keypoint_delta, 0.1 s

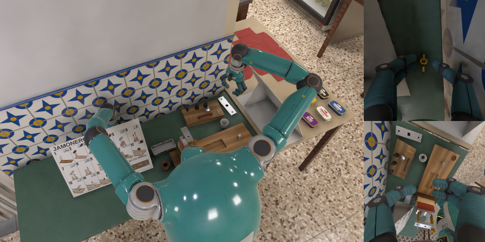R 227 989 869, -1 100 0, 74 1 -67, 29, tips 0 -23 129, 12 23 131, -12 22 130. L -377 1306 815, 0 100 -1, -21 1 98, 32, tips 0 25 145, 12 -24 146, -12 -25 146. Base. Camera 1336, -1 82 57, 100 1 0

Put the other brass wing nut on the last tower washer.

R500500500504499496497499502t500500500i500500500m500500500 L500517500501500496499500504t500500500i500500500m500500500 B500500500
